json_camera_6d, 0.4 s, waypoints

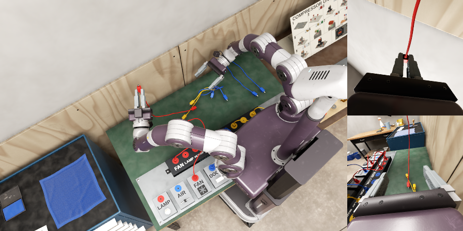R 155 -177 1543, -69 71 10, -64 -67 37, 94. L -145 -99 1292, -6 -99 15, -99 8 14, 15. Base. Camera 1554, -12 -39 -91
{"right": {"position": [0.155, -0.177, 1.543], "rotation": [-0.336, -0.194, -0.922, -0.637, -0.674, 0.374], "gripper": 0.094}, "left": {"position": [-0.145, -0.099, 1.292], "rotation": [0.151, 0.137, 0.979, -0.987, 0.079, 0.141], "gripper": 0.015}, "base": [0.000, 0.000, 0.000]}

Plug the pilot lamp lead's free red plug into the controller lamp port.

{"right": {"position": [0.070, -0.147, 1.454], "rotation": [-0.269, -0.242, -0.932, -0.639, -0.679, 0.361], "gripper": 0.094}, "left": {"position": [-0.065, -0.172, 1.173], "rotation": [0.183, -0.030, 0.983, -0.977, -0.114, 0.178], "gripper": 0.000}, "base": [0.000, 0.000, 0.000]}
